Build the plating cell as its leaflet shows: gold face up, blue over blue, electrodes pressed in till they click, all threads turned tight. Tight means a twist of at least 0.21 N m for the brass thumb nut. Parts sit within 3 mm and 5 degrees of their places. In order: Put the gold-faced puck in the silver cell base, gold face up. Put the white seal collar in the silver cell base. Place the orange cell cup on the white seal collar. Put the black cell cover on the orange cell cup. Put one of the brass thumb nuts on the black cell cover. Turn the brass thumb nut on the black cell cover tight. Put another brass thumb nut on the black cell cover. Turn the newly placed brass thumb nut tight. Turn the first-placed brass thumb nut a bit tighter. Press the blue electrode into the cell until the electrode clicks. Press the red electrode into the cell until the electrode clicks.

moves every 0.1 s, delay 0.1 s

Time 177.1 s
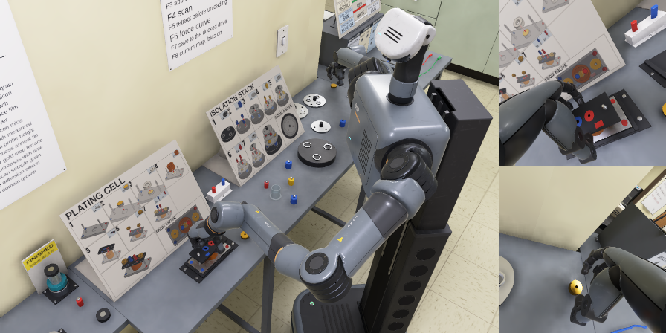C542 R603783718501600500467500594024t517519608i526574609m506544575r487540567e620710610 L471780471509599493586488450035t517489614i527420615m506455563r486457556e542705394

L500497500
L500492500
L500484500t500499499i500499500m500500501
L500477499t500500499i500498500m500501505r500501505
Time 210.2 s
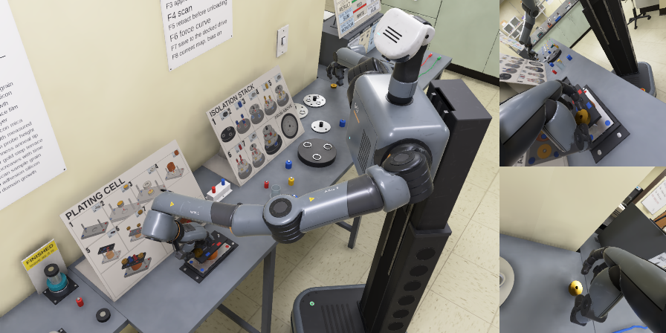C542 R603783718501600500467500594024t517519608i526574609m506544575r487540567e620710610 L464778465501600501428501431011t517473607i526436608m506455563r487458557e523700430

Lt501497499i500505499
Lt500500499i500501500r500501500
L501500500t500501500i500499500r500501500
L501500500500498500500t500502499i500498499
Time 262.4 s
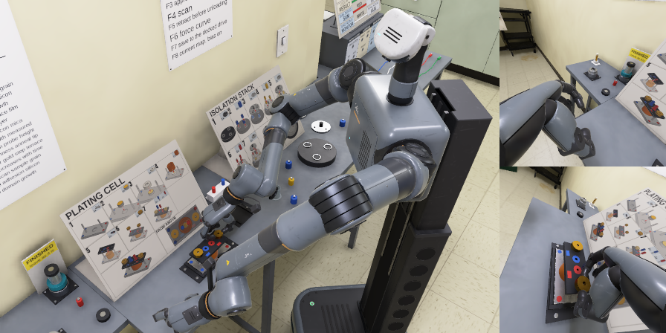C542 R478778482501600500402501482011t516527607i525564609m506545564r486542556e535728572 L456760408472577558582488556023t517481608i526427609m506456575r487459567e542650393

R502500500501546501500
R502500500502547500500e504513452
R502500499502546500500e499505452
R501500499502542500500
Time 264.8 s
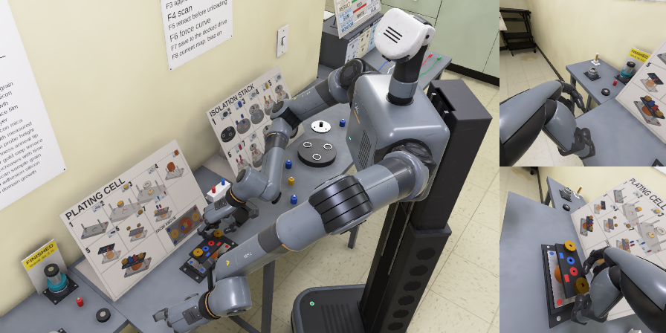C542 R478777482500600501406501467022t517520608i526573608m506543574r487540566e533724575 L456760408472577558582488556023t517481608i526427609m506456575r487459567e542650393

R499500499499455500500r500500501
R499500499499455499500
R499500499499455499500
R498499499499458499500
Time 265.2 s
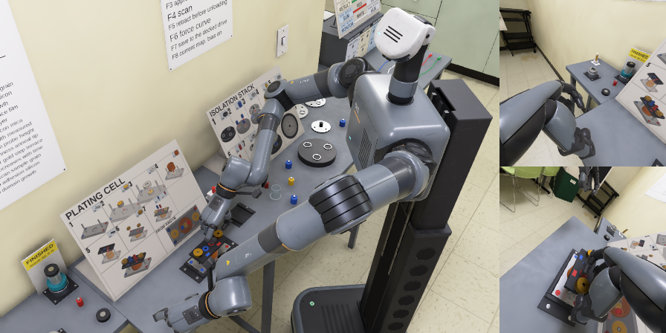C542 R478777482500600501448501415022t517520608i526573608m506543574r487540567e527710582 L456760408472577558582488556023t517481608i526427609m506456575r487459567e542650393

R498499499500461499500
R498498499500463500500
R499498498499463500500
R501498497500460499500
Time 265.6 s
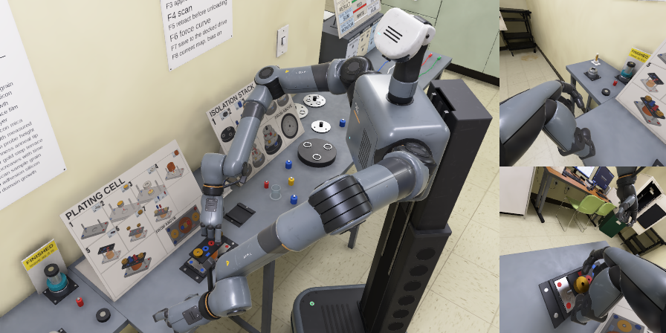C542 R477777482499600501503501400022t517520608i526573608m506543574r487540567e519699576 L456760408472577558582488556023t517481608i526427609m506456575r487459567e542650393

R502499498500456499500
R502499497500455499500
R502499497500454498500
R502499498500454499500
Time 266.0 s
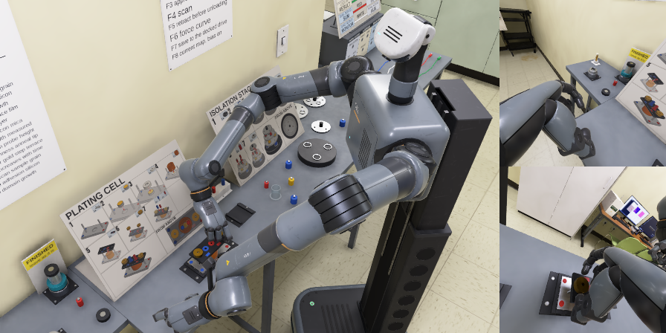C542 R478777481499600500565501424022t517520608i526573608m506543574r487540567e515702559 L456760408472577558582488556023t517481608i526427609m506456575r487459567e542650393

R503499498501454499500
R503499499501454499500e500492441
R503499500501454500500
R502500500501454500500
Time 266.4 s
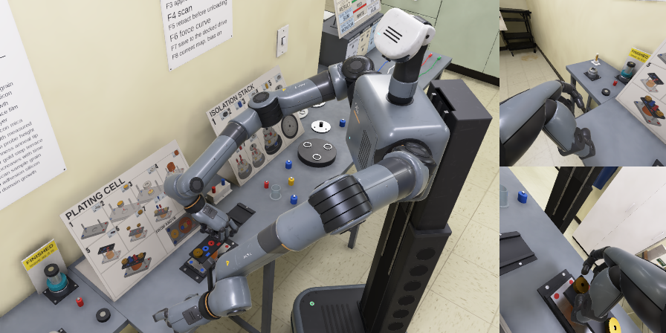C542 R478776481500600499599500483022t517520608i526573608m506543574r487540567e515700536 L456760408472577558582488556023t517481608i526427609m506456575r487459567e542650393

R503502500501453500500
R503503500501459500500
R502503501502469500500
R502502501502480500500
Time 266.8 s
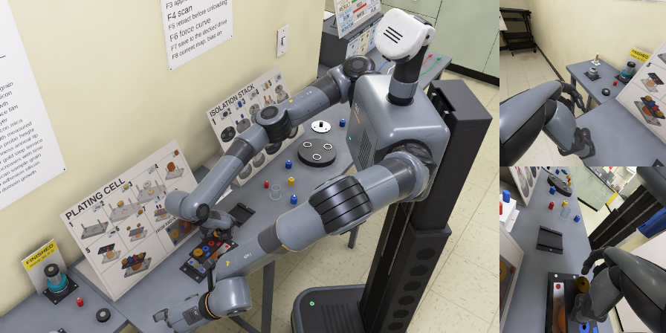C542 R479777481500600500591500542022t517520608i526573608m506543574r487540567e521700519 L456760408472577558582488556023t517481608i526427609m506456575r487459567e542650393

R501501500501491500500
hold
hold
hold
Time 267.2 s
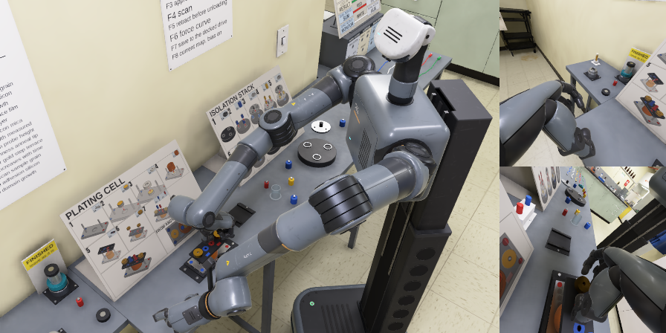C542 R479778481500600501587499549022t517520608i526573608m506543574r487540567e522700517 L456760408472577558582488556023t517481608i526427609m506456575r487459567e542650393

Rt500505500i499496501
R501500501
R500501501500501500500i499495500
R500501501i499495500
Rt500497500i499495500
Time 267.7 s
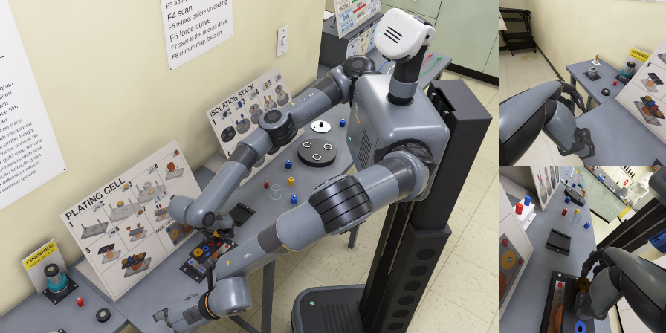C542 R479778481500600501588499548015t517524608i526567609m506543574r487540567e522700518 L456760408472577558582488556023t517481608i526427609m506456575r487459567e542650393

R500500500500501500500i499495500
Ri499495500
R500499500500502501500t501503499i500498498
R500500500500509501500t501508498i500494497m500500498r500500497
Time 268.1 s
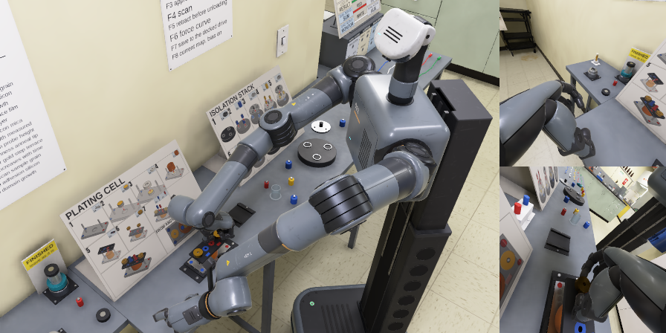C542 R479778481500600501589500546015t517522608i525564610m506543574r487540567e521700518 L456760408472577558582488556023t517481608i526427609m506456575r487459567e542650393

R499500499499518500500t501512496i499490494m500500497
R499500499499531499500m500500497r500500497e492497517
R499500499500541500500t502511497i499489495m500500497r500500497
R498499500500544500500m500500497r500500497
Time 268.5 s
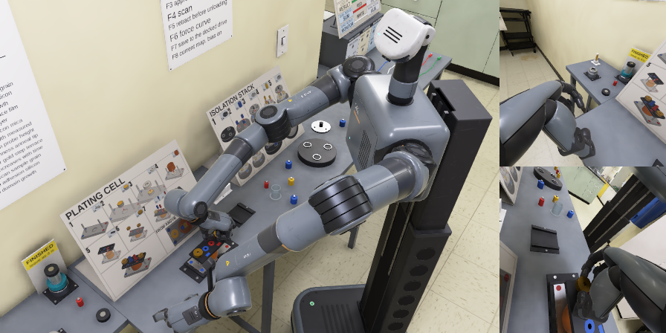C542 R479778481499600501600501504010t516526607i525563608m506543571r487541563e518700527 L456760408472577558582488556023t517481608i526427609m506456575r487459567e542650393

R498499500499545500500m500500497r500500497
R499500500499546500500i499488495m500500497r500500497e493504558
R499500501499546500500m500500497
R499500501499546499500m500500497r500501497
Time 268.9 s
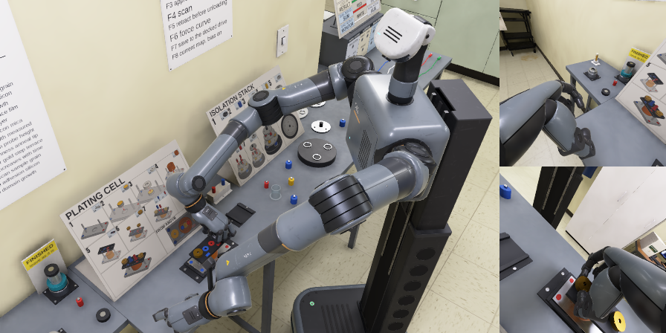C542 R478778481500600501574501433010t516527608i525563609m506544567r487541559e514702551 L456760408472577558582488556023t517481608i526427609m506456575r487459567e542650393

R499500501499546500500e505500551
R498500502500546500500m500501498
R499501502500545500500m500501498r500501499
R499501502499542501500
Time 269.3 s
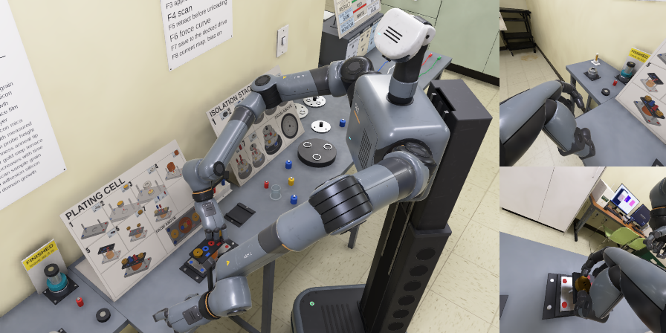C542 R478778481501600502522502402010t516527608i525563609m506544564r487542557e517700571 L456760408472577558582488556023t517481608i526427609m506456575r487459567e542650393

R499501502499539501500e510499527
R500501502499538501500e514512522
R501501502499537501500
R501501502500537500500
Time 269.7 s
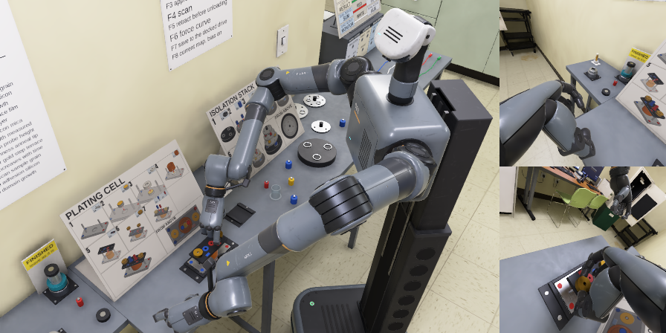C542 R478778482501600501465501406010t516527608i525563609m506545564r486542557e523704581 L456760408472577558582488556023t517481608i526427609m506456575r487459567e542650393

R501501502500541500500
R501500502500544501500
R501500502501546502500
R501501502501546502500
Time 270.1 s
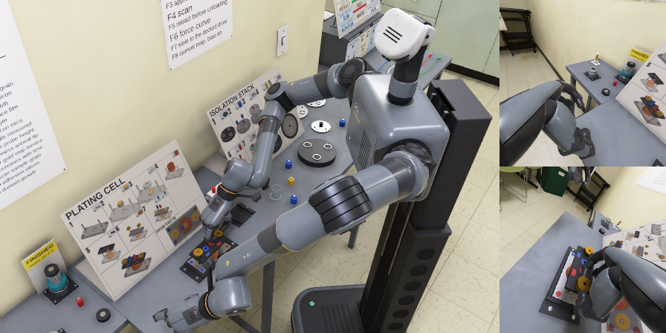C542 R478778482501600500416501446010t516527608i525563609m506545564r486542557e531720579 L456760408472577558582488556023t517481608i526427609m506456575r487459567e542650393

R501500502501546501500
R501500501501546500500
R502501501501547501500e505520458
R502500501502547501500
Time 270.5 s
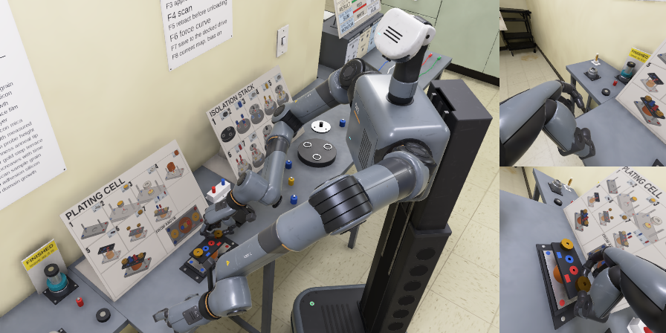C542 R479778482501600499401501514010t516527608i525563609m506545564r486542557e536731564 L456760408472577558582488556023t517481608i526427609m506456575r487459567e542650393

R502500501502546500500e503510452
R502500500501543500500e501504455
R502500500501535500500
R502500500501525500500
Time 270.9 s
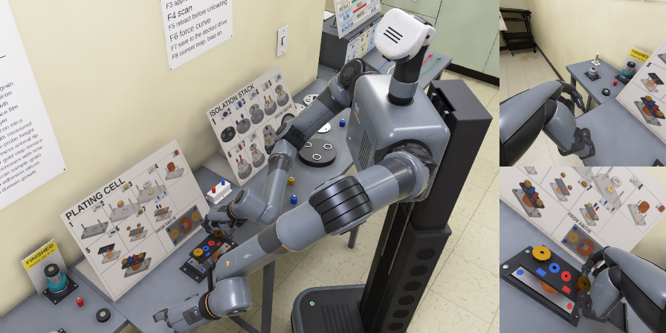C542 R479778482500600500428500569010t516527608i525563609m506545564r486542557e537734546 L456760408472577558582488556023t517481608i526427609m506456575r487459567e542650393

R501500501501513500500
Rt504509496r500501500
hold
hold
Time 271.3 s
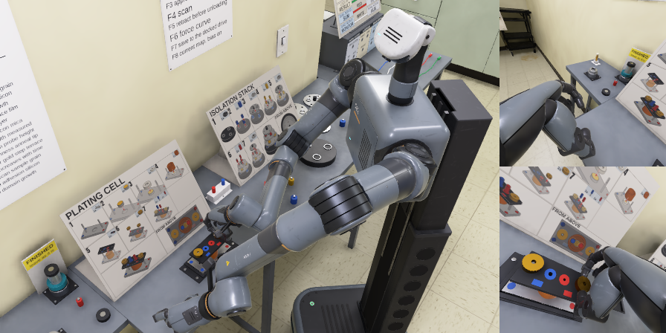C542 R479778482500600501436499577011t517527608i525563609m506545564r486543557e538734542 L456760408472577558582488556023t517481608i526427609m506456575r487459567e542650393

Rt502507498i499491496
Rt500502499i500497499
R500500501500499500500t499499500i500501500
R500500501500497500500t500499500i500501500
R500500501500491500500t500498500i500501500
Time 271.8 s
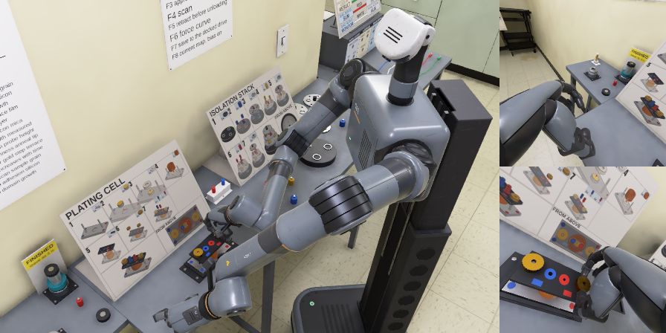C542 R479778482500600501435499576012t516526608i526565610m506545564r486543557e537734543 L456760408472577558582488556023t517481608i526427609m506456575r487459567e542650393

R500499501500481500500t500497500i500502500e495497521
R499497501500469500500t500494500i501507499m500500502r500499502
R498495500500459499500t500492501i501509499m500500506r500499505
R499496500499455499500t501496499i501505499m500498507r500499505e493488547
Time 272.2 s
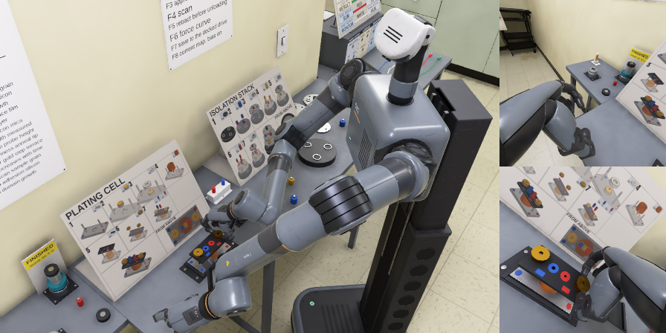C542 R479778483500600501412499548020t516521608i526570609m506544565r486543558e535732556 L456760408472577558582488556023t517481608i526427609m506456575r487459567e542650393

R499498500499454500500t501500499m500499507r500499505e493483547
R499499499499454500500i500499500m500500505r500499505
R498499499499454500500t500502500m500501504r500499504
R498499499499454500500r500499503e493474532
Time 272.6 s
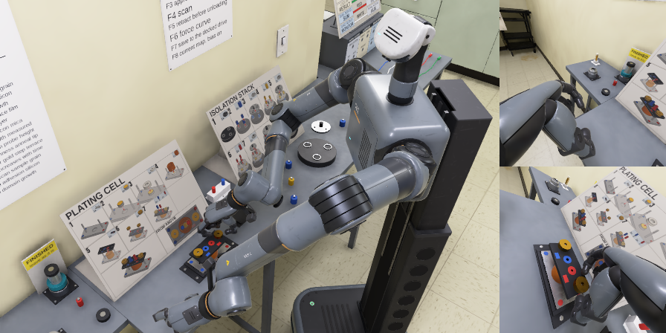C542 R478777482500600501404501472022t517519607i526573609m506544574r487541565e533724574 L456760408472577558582488556023t517481608i526427609m506456575r487459567e542650393

R499499498499454500500
R499499498499454499500
R499499498499455499500
R499498498499459499500
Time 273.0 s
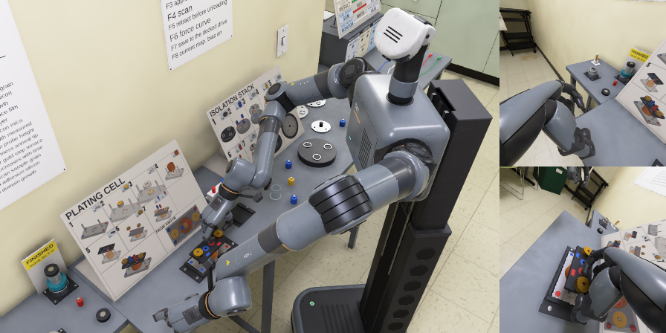C542 R478777482500600502437501422022t517520608i526573609m506544575r487540567e526710582 L456760408472577558582488556023t517481608i526427609m506456575r487459567e542650393

R498498499499462499500
R498499499499463500500
R499499498500464500500
R500498497500463499500
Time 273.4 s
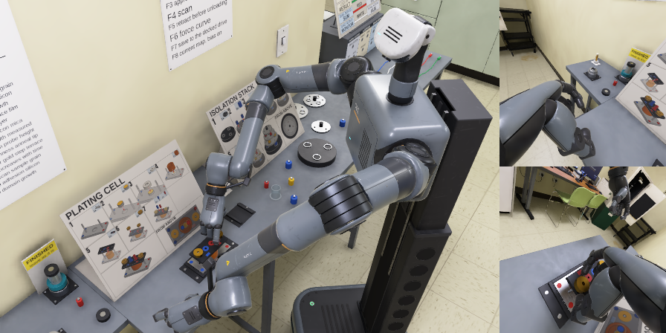C542 R478778482499600501490501400022t517520608i526573609m506544575r487540567e519698577 L456760408472577558582488556023t517481608i526427609m506456575r487459567e542650393

R501498497500459499500
R502498497500456499500
R502498497500454499500
R502499497500454499500
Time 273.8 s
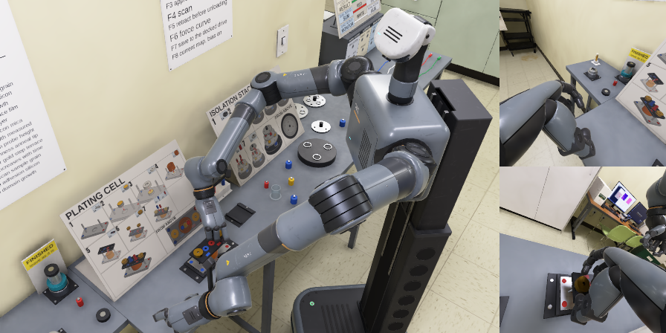C542 R478777482499600501550501414022t517520608i526573609m506544575r487540567e515701562 L456760408472577558582488556023t517481608i526427609m506456575r487459567e542650393

R502499497500454499500e494498444
R503499498501454499500
R503499499501454500500
R503499499501454500500
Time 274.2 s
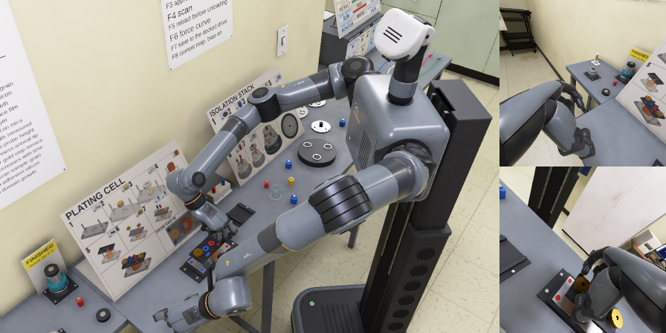C542 R478777481500600500594500466022t517520608i526573609m506544575r487540567e515700539 L456760408472577558582488556023t517481608i526427609m506456575r487459567e542650393

R503501500501453500500
R503503500501455500500
R502503500502464500500
R502502500502474500500
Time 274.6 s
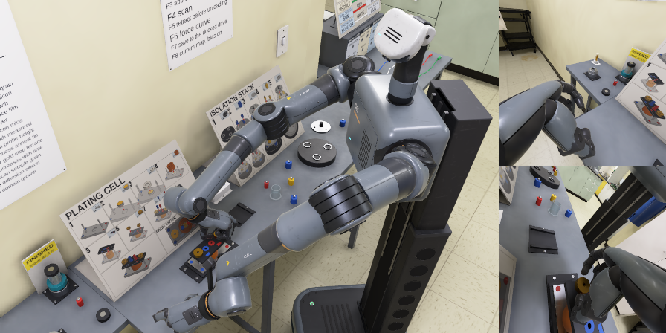C542 R479778481500600499595500532022t517520608i526573609m506544575r487540567e520700520 L456760408472577558582488556023t517481608i526427609m506456575r487459567e542650393

R501501500501485500500
hold
hold
R501500500
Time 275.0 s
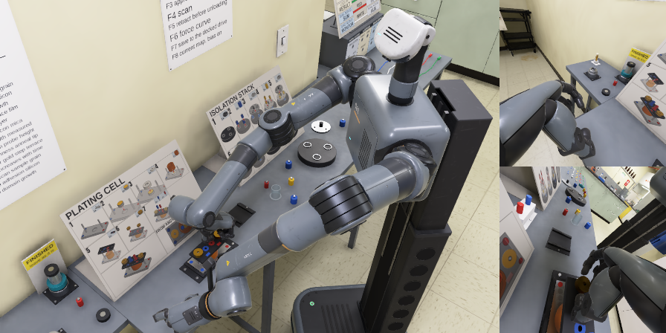C542 R479778481500600500587500549022t517520608i526573609m506544575r487540567e522700518 L456760408472577558582488556023t517481608i526427609m506456575r487459567e542650393

hold
hold
Rt500502500i500497500
R500500500500501500500t500504500i499495500
Rt500504500e499496501
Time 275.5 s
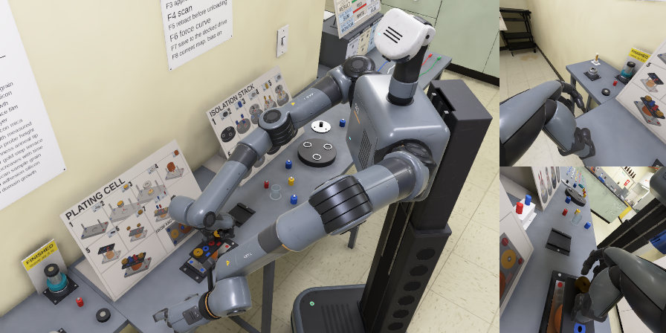C542 R479778481500600501587500549020t517521608i526571609m506544575r487540567e521700518 L456760408472577558582488556023t517481608i526427609m506456575r487459567e542650393

R500499500t500503500i499495500
R500499501500501500500t500502500i499495500
Rt500497500i499495500
R500500500i499495500
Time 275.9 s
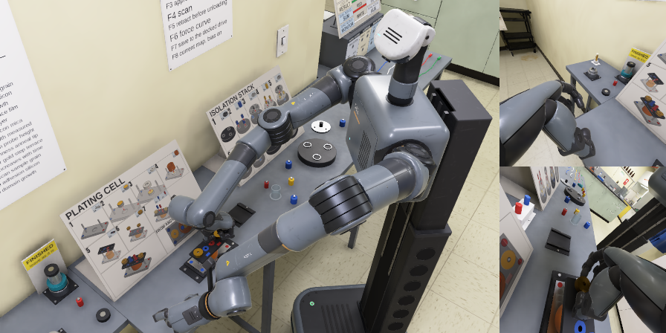C542 R479778481500600501588500548014t517524608i526565609m506544575r487540567e521699519 L456760408472577558582488556023t517481608i526427609m506456575r487459567e542650393

R500500500500502500500t501502499i500498499
R499500499500509500500t501508498i500495497m500500497r500500498
R499500499500518500500t501512497i499492495r500500497
R499500499500530500500t501509498m500500497
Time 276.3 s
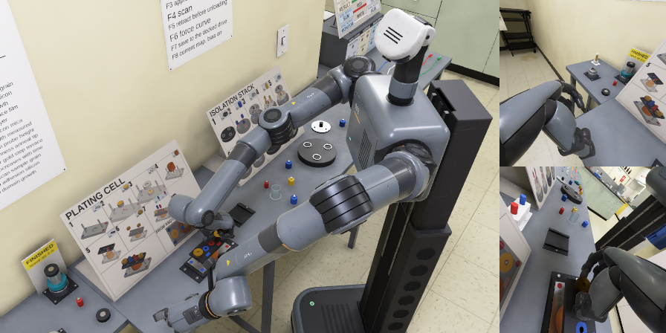C542 R479778481500600501592500539013t517525607i525563609m506544573r487540566e521699519 L456760408472577558582488556023t517481608i526427609m506456575r487459567e542650393

R499500499500541500500t501509498i499491496m500500497r500500497
R498500500499545500500t501507498m500500497r500500497e485501550
R498499500499546500500t502508497m500500497
R498500500500546500500t502509496i499489495m500500497r500500497
